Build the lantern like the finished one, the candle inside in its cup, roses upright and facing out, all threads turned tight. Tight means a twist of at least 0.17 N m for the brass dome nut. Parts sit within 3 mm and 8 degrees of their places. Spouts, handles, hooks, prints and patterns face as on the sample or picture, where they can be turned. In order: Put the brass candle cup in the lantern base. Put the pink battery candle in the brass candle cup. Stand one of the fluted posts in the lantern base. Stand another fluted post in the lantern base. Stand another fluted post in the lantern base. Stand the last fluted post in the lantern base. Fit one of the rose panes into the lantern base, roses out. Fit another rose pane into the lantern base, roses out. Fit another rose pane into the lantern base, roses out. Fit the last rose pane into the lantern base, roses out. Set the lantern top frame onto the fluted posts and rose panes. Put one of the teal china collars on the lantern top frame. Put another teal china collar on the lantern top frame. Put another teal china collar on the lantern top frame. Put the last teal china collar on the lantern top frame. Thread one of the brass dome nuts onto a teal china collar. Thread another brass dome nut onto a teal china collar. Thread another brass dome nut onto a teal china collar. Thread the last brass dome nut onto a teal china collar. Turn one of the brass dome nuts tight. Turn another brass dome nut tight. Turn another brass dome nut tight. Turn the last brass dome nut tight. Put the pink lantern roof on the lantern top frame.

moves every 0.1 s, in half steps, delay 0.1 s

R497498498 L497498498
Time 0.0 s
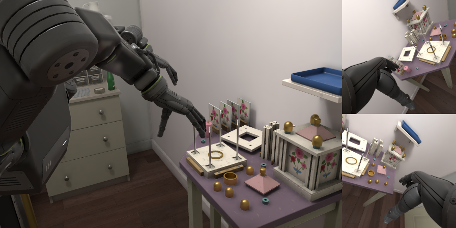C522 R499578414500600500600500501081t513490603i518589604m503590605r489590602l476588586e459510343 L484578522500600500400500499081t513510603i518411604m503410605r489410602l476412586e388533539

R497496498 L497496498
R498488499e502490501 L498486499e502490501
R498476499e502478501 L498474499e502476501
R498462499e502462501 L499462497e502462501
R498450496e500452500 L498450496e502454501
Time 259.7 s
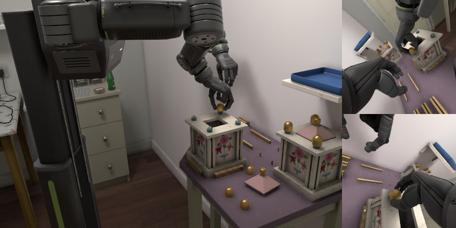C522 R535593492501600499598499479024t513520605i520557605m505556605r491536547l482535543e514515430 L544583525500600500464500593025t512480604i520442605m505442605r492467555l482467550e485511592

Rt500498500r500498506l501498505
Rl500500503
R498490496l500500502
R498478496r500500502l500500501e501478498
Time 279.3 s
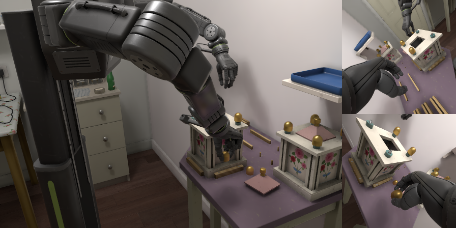C522 R529607438501600500567500574017t512525604i520554605m505555605r492533549l482534544e492515366 L544583525500600500464500593025t512480604i520442605m505442605r492467555l482467550e485511591

R467402583502488501500e520466520
R464420591500486500500r500501499l500501499e535472537
R469456580500488500500e540486545
R478488560500492500500
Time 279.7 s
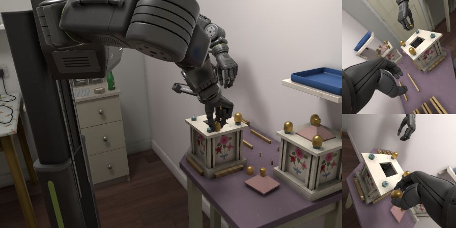C522 R524590451500600500563500578017t512525604i520554605m504555605r492534548l482535543e494510369 L544583525500600500464500593025t512480604i520442605m505442605r492467555l482467550e485511591

R485510533
R493516514r499501499
R496512502
hold
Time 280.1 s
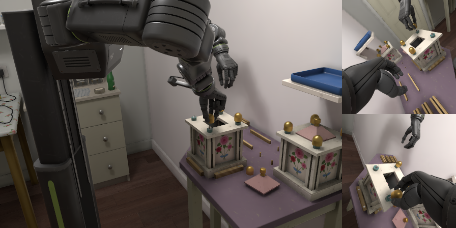C522 R522589459500600500560500580017t512525604i520554605m504555605r492535547l482535543e498511374 L544583525500600500464500593025t512480604i520442605m505442605r492467555l482467550e485511591

R497502498
hold
hold
hold
R497500498
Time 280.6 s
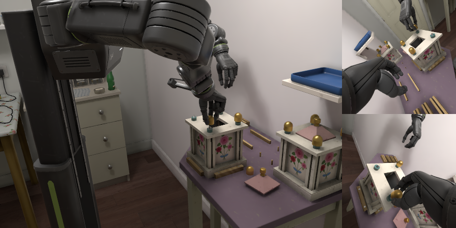C522 R522590459500600500560500580017t512525604i520554605m504555605r491536547l482535543e498512374 L544583525500600500463500593025t512480604i520442605m505442605r492467555l482467550e485511591

R497504498501500498500
R496508499
R496512499
R496512499501500498500
R497512498
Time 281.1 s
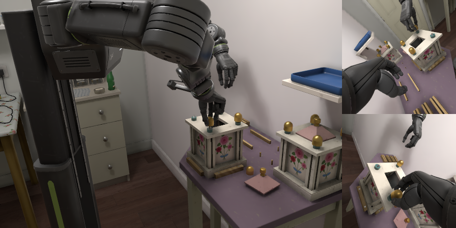C522 R521592459501600500560499580017t512525604i520554605m504555605r491536547l482535543e498513373 L544583525500600500464500593025t512480604i520442605m505442605r492467555l482467550e485511591

R498512499t500508498i499495499m501495498r500501500
R498510499
R498506499
R498498499t501511497m500494498
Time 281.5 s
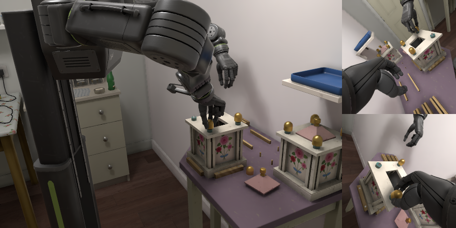C522 R521594459501600501560499580018t512524604i520554605m505555605r491536547l482535543e498516373 L544583525500600500464500593025t512480604i520442605m505442605r492467555l482467550e485511591

Rt501512497
Ri498495498
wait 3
R498500499500532500500t501510497m500495498
R498500499500564500500t500509497i500496499
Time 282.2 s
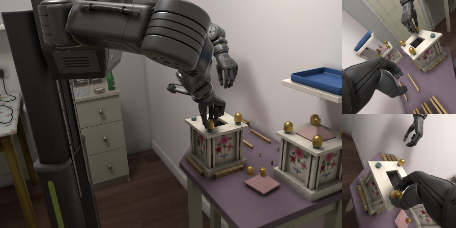C522 R521593459501600500561499580018t512524604i519554605m505555605r491536547l482535543e498515373 L544583525500600500464500593025t512480604i520442605m505442605r492467555l482467550e485511591

R497500501500588500500e504568519
R498500499501598498500t501511497i499495499
R497500501501596498500t502512497i499494499m500494498e523554549
R496500502501590498500t503514496m500493497e545508573
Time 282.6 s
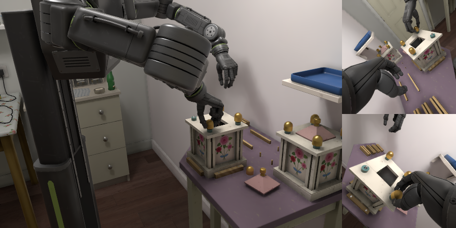C522 R521594459501600500590500543018t511524604i520554605m505555605r491536547l482535543e498525375 L544583525500600500463500593025t512480604i520442605m505442605r492467555l482467550e485511591

R497500501501570498500i499494498e556460579
R498498499498542499500
hold
hold
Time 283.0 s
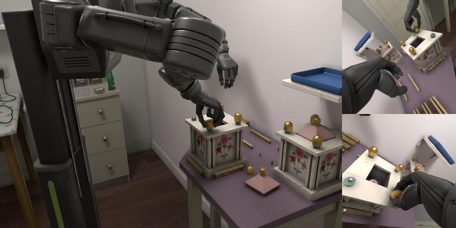C522 R521594459501600500600499507017t510525604i520554605m506555605r491536547l482535543e505524386 L544583525500600500464500593025t512480604i520442605m505442605r492467555l482467550e485511591

hold
Rt504511497i499495499m499494498
R498500499t503506499i499497499m500496499
Rt500502500i500499500m500499500
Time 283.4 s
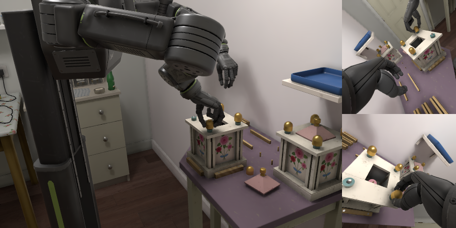C522 R521594459501600499600499506018t512524604i520554605m505555605r491536547l482535543e506522387 L544583525500600500463500593025t512480604i520442605m505442605r492467555l482467550e485511591

Rt499500500i500501500m501501500
Rt499499500m500502500
Rt500499500i500502500m500502500
Rt500498500i500503500m500502500
Rt500496500i500504500m500504500
Rm500502500
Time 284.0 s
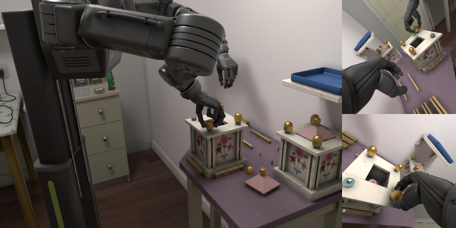C522 R521594459501600499600499506023t511522604i520557605m506558605r491536547l482535543e506522388 L544583525500600500463500593025t512480604i520442605m505442605r492467555l482467550e485511591

Rt501497500i500502500m500502500r500500502l500500502
Ri500502500r500498505l500498504
R497496498r500499503l500499503e503490499
R497484498t501499500r500499505l501499504e507472504
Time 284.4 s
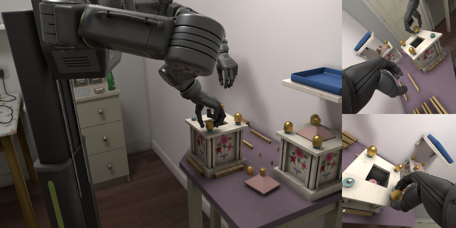C522 R521594459501600499600499506030t511518604i520561605m506561605r491535550l481534546e506522388 L544583525500600500464500593025t512480604i520442605m505442605r492467555l482467550e485511591

R499470497501498498500r500499504l501499503e510446507
R506454487500492500500e503426492
R514452471500482500500e486426467 Le504500498
R523482453500470500500r500500501l500500501e469448441
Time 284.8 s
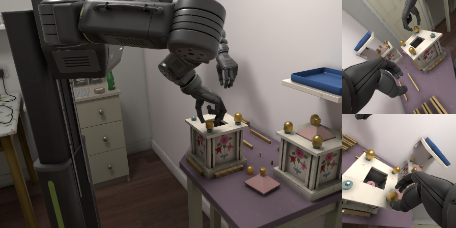C522 R522589458501600500600499509031t512518604i520561605m506561605r491534554l482533549e507515388 L544583525500600500463500593025t512480604i520442605m505442605r492467555l482467550e485511591

R531518442500462500500e458484429
R538546439500458500500r500500501e451518425 Le503504499
R542558444500456500500t500498500i500502500m500502500e451536432
R542564454500454500500e461540450
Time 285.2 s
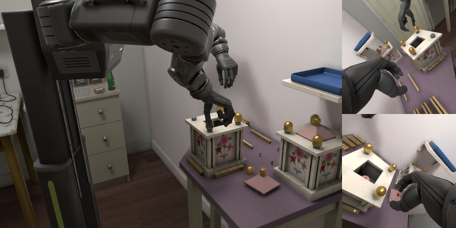C522 R528591450501600500596499530031t512518604i520561605m506561605r492534555l482533550e501510378 L544583525500600500464500593025t512480604i520442605m505442605r492467555l482467550e485511591

R543566464500454500500e471538467
R544566476500454500500
R548566489500454500500
R550566504500454500500
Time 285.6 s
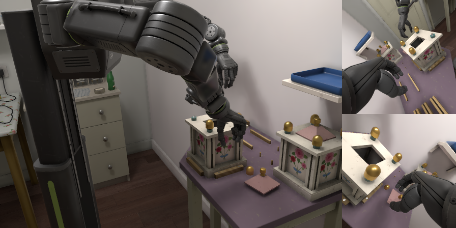C522 R535603444500600499584500554035t512516604i520563605m506563605r492534555l482533550e496516371 L544583525500600500463500593025t512480604i520442605m505442605r492467555l482467550e485511591

R553566521503456499500
R555564536503456499500
R555562548500456500500
R554560552500456500500
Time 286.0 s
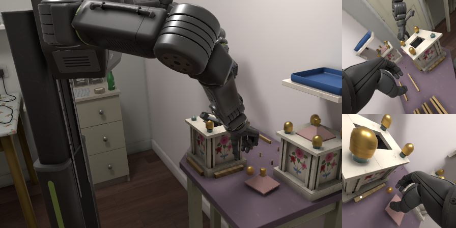C522 R545614448500600500567500574035t512516604i520563605m506563605r492534555l482533550e503518380 L544583525500600500464500593025t512480604i520442605m505442605r492467555l482467550e485511591

R549554549501462498500
R536544536501472498500
R520536520501484498500
R506522509
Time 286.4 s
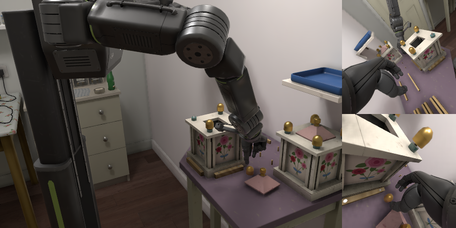C522 R553623455499600500551500586035t512516604i520563605m506563605r492534555l482533550e511520399 L544583525500600500464500593025t512480604i520442605m505442605r492467555l482467550e485511591

hold
R498502499
hold
hold
R498500499
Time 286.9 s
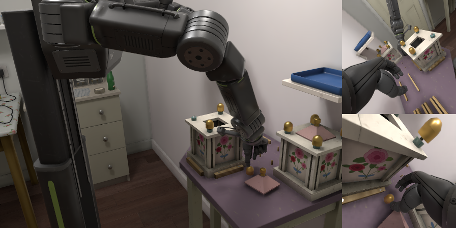C522 R553626456500600500549500587035t512516604i520563605m506563605r492534555l482533550e512523403 L544583525500600500463500593025t512480604i520442605m505442605r492467555l482467550e485511591

R497508498498500499500
R497520498
R497534498
R497542498
R498540499
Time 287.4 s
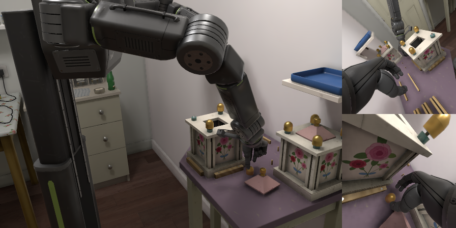C522 R553629456500600500549500587035t512516604i520563605m506563605r492534555l482533550e511525404 L544583525500600500463500593025t512480604i520442605m505442605r492467555l482467550e485511591

R498532499
hold
R497508498
hold
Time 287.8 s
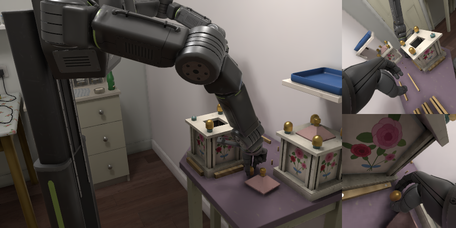C522 R553635456500600500549500587035t512516604i520563605m506563605r492534555l482533550e511531406 L544583525500600500464500593025t512480604i520442605m505442605r492467555l482467550e485511591

Rt501503500i500498500m500497500
Rt501509500i500492500m500492500
Rt500511500i500489500m500489500
Rt500504500i499498500m499498500
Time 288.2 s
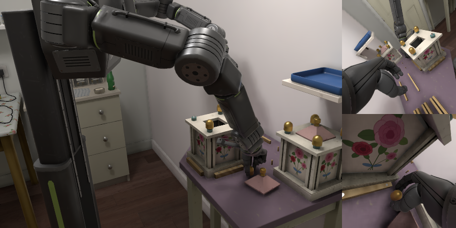C522 R553635456500600500549500587029t513519604i520560605m506560605r492534555l482533550e510531406 L544583525500600500463500593025t512480604i520442605m505442605r492467555l482467550e485511591

Rt501509498i499497499m499497499r500500498l500500498
Rt501515495i499495498m499495497l501500498
R498496499m500493497r500500497
R498484499i499493498m500492497l501501498
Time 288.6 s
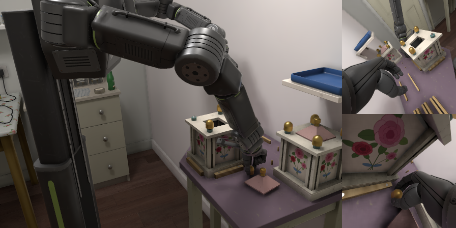C522 R553635456500600500549500587018t513525604i520556605m505556605r492534554l482533548e510531406 L544583525500600500463500593025t512480604i520442605m505442605r492467555l482467550e485511591

R498468499504500498500t501511497i499492498r500500498
R497438498507500497500r500500498l500500498
R496410495511500498500r500500498l500500498
R496386495514500497500
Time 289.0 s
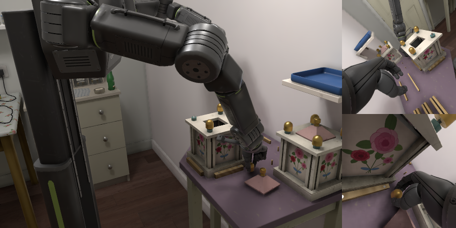C522 R553631456501600501549499587018t513525604i520555605m505555605r492534552l482534546e511528403 L544583525500600500464500593025t512480604i520442605m505442605r492467555l482467550e485511591

R496372495515500495500t501513496i499494498m500494498r500500498l500500498
R497366498515500495500
R493364500515500495500
R484366506512498496500r500501498l500501499
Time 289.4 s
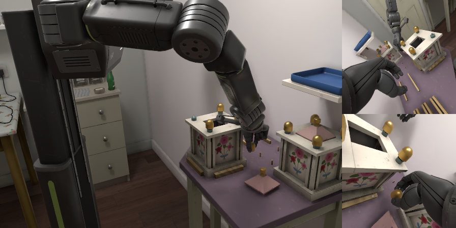C522 R553611456504600509549491587018t513525604i520555605m505555605r492534549l482533544e509514393 L544583525500600500464500593025t512480604i520442605m505442605r492467555l482467550e485511591

R471372515511496498500
R450388529506494499500
R425410544502494501500
R406444560495492504500
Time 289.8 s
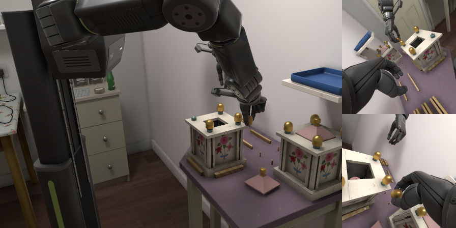C522 R550590458506599515548484587018t513525604i520555605m505555605r492535548l482534543e506499386 L544583525500600500464500593025t512480604i520442605m505442605r492467555l482467550e485511591

R393472568491490503500e505474525
R388494572488488504500e515490539
R385504573485488505500e522500550
R386510571485490505500e527508558
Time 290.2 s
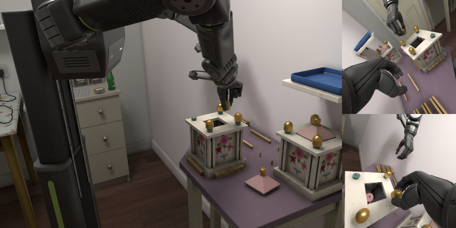C522 R533583469504599511543489589018t513525604i520555605m505555605r492535548l482534543e505494388 L544583525500600500464500593025t512480604i520442605m505442605r492467555l482467550e485511591

R388514568485490505500e528514566
R410522553488492504500
R437530538
R465530520496496502500t500513496r500501499l500501500
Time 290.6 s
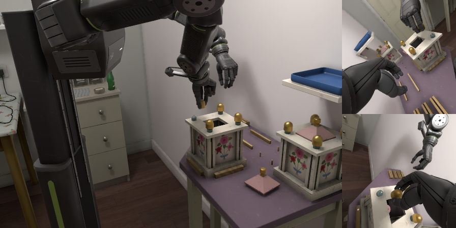C522 R516585480501600502539498592018t513525604i520555605m505555605r492535548l482534543e510496398 L544583525500600500464500593025t512480604i520442605m505442605r492467555l482467550e485511591

R483526508
R493516500
hold
hold
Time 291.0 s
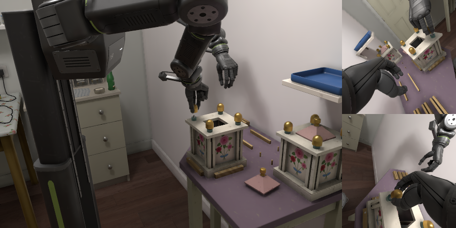C522 R511590483500600500537500593018t512525604i520555605m505555605r492536547l482535543e512501401 L544583525500600500464500593025t512480604i520442605m505442605r492467555l482467550e485511591

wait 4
R498500496
hold
hold
R497498498
hold
hold
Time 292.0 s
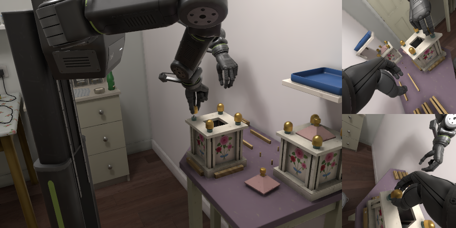C522 R511590483500600500537500593018t512525604i520555605m505555605r492536547l481535543e512501401 L544583525500600500464500593025t512480604i520442605m505442605r492467555l482467550e485511591

R497500498
R498506496498500499500
R498510496497500498500
R498512496
R497510498
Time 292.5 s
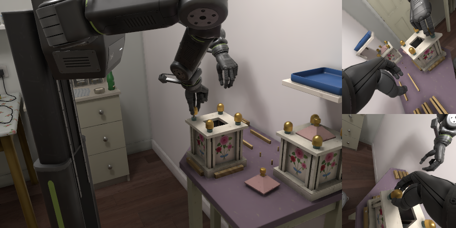C522 R511591482500600499537501593018t512525604i520555605m505555605r492536547l481535543e512502401 L544583525500600500463500593025t512480604i520442605m505442605r492467555l482467550e485511591

R497510498498500499500
R497510498
R497510498
hold
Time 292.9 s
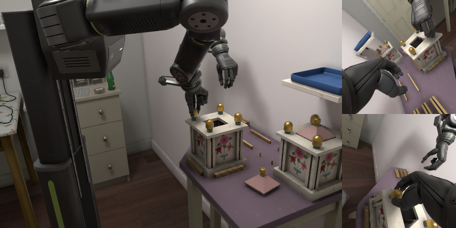C522 R511593482501600498537502593018t512525604i520555605m505555605r492536547l481535543e512504402 L544583525500600500463500593025t512480604i520442605m505442605r492467555l482467550e485511591

hold
R497498498
hold
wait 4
R498500499500532500500
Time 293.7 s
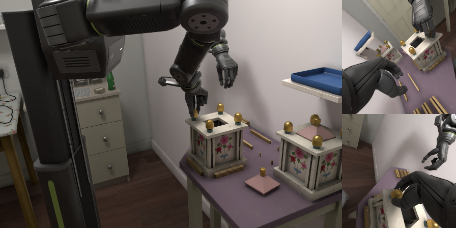C522 R511594482501600498537502593018t512525604i520555605m505555605r492536547l481535543e512504402 L544583525500600500464500593025t512480604i520442605m505442605r492467555l482467550e485511591

R497500498500564500500e503556492
R497500498500588500500
R498500499501598498500
R498498499501600498500e504570541
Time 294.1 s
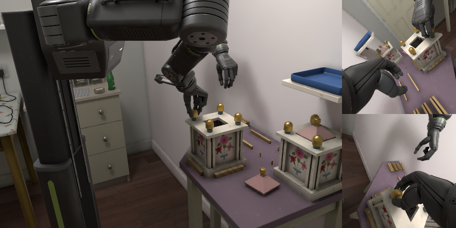C522 R511594482500600498566502575018t512525604i520555604m505555605r492536547l481535543e512511401 L544583525500600500464500593025t512480604i520442605m505442605r492467555l482467550e485511591

R498498499501596498500
R497498498501570498500
hold
hold
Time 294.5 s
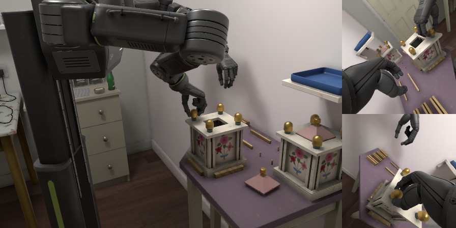C522 R511594483499600498594501535018t512525604i520555604m505555605r492536547l481535543e513522407 L544583525500600500463500593025t512480604i520442605m505442605r492467555l482467550e485511591

hold
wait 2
Lt500501501i500498501
Lt500507502i499491502m500506497
Rt503513496r500501500 Lt500518501i497480501m499518481
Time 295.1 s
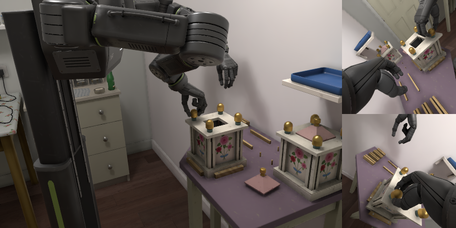C522 R511594483499600498595501532018t512525604i520555604m505555605r492536547l481535543e513523408 L544583525500600500464500593026t512481605i520441606m505442605r492467555l482467550e485511591

Lt500525499i495476499m500519468
Lt500523498i494479497m500512467
Lt501515497m501503479
Lm501502491
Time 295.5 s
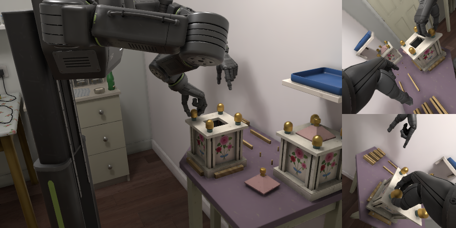C522 R511594482499600498595501532018t513525604i520555605m505555605r492536547l482535543e513523408 L544583525500600500464500593056t512507604i514414605m505463570r492467555l482467550e485511591

Lm500501495
Lt500501500
R498500499t501507498i499497499m500497499 Lm500500498
Rt500501500i500499500m500499500
Rt500499500i500501500m500501500
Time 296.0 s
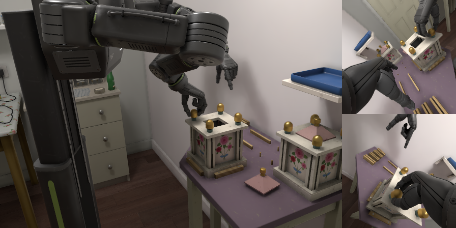C522 R511594482499600498595501532018t513525604i520556605m505555605r492536547l482535543e513523408 L544583525500600500463500593061t513511603i513412604m505464563r492467555l482467550e485511591

Rt500499500i500502500m500502500
Rt500498500i500503500m500503500
Rt500498500i500503500m500503500
Rt500497500m500503500
Rt500496500r500499502l500499502
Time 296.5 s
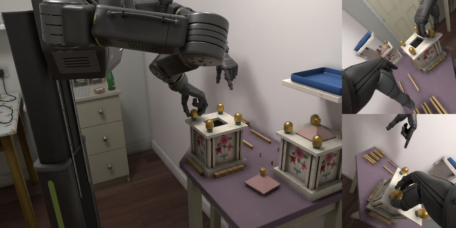C522 R511594483499600498595501532025t512522604i520559605m505559605r492536547l482535543e513523408 L544583525500600500464500593061t513511603i513412604m505464563r492467555l482467550e485511591

R497498498m500502500r500499503l500499503
Ri500501500r500498506l501498504
R497494498l500500503e502488504 Lt500495501i500505501
R498488496t500499500r500500503l500500501e504476505 Lt500489501i500511501
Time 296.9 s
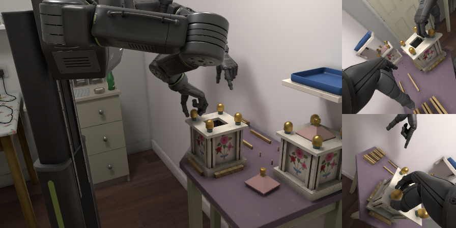C522 R511594482499600498595501532030t512518604i520560605m505561605r492534551l482534547e513523408 L544583525500600500464500593060t513511603i513412604m505464563r492467555l482467550e485511591

R499474497r500500502l500500501e505460511 L497496498t500488501i500512501
R498460499r500500502l501499503e507442512 Lt500487500i500509499
R498454499e507432512 Lt500488500i500509499
R497460498e503440509 Lt500488500i500511500
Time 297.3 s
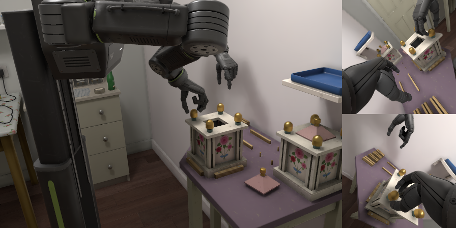C522 R511589482499600498595501532031t512518604i520561605m505561605r492534554l482533549e514517410 L544583525500600500464500593038t513496604i513426605m505464563r492467555l482467550e485511591

R497472498e502456508 Lt500488500i500513500
Lt500497500i500504500m500500499
Lt500502500i500501500
Lt500498500i500503500
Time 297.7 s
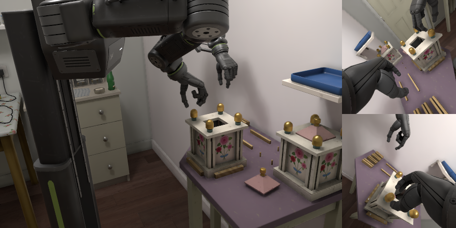C522 R511585482499600498595501532031t512518604i520561605m505561605r492534555l482533550e514509411 L544583525500600500463500593022t513485605i513437605m505464562r492467555l482467550e485511591

hold
Lt500495500
Ri500501501 Li500503500
Rt500497501i499505502m500497498 Lt500493499i500508499m500500499r500499499l500500499
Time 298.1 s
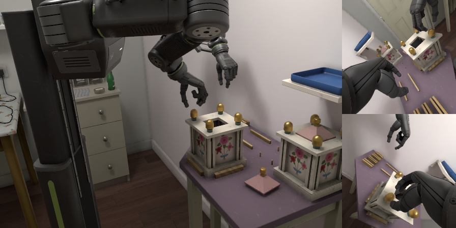C522 R511585482499600498595501532031t512518604i520561605m505561605r492534555l482533550e514509411 L544583525500600500464500593018t513483605i513440605m505464562r492467555l482467550e485511591

Rt500488502i497514502m499486489 Lt500488497i501512497m500500497r500500497l501500498
Rt500479501i495521500m499476473 Lt500488497
Rt500477498i494521497m500481466 Lm500500497r500500498l501500498
Rt501483497i496514497m501491471 Li500501500m500500497r500500498l500500498
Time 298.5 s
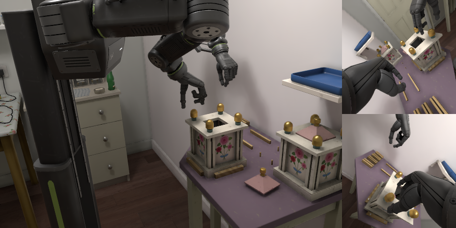C522 R511585482499600498595501532046t512502606i516579607m504541586r492534555l482533550e514509411 L544583525500600500463500593001t513471602i514452603m505464559r492466553l483467548e485511591

Rm501498487 Lt500499500r500500498l500500498
Rm500499495 Lm500500497r500500498l500500498
Rm500500497 Lr500500498l500500498
Lm500500498r500500498
Lt500512503i499488503m500500507r499499504l500500505
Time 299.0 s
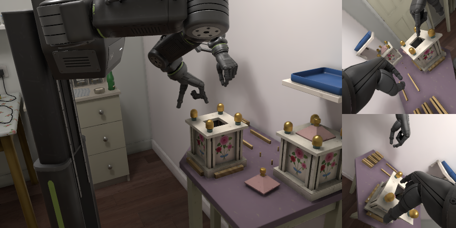C522 R511585482499600498595501532061t513489603i513589604m505536564r492534555l482533550e514509411 L544583525500600500463500593000t513470602i514452603m505464555r492467550l482467545e485511591

Lr499498505l499499504
Lr500500506l500500504
Li499497500r500500502
hold
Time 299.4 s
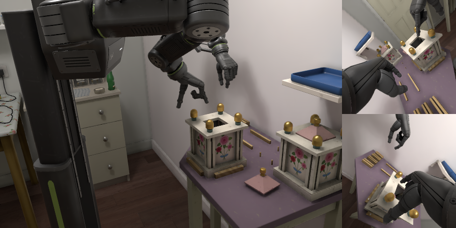C522 R511585482499600498595501532061t513489603i513589604m505537563r492534555l482533550e514509411 L544583525500600500463500593015t513480605i513441606m505464562r492465554l482467549e485511591

Lr500500501
Lr500500501
Re500476514
Re499450531
Re497432541
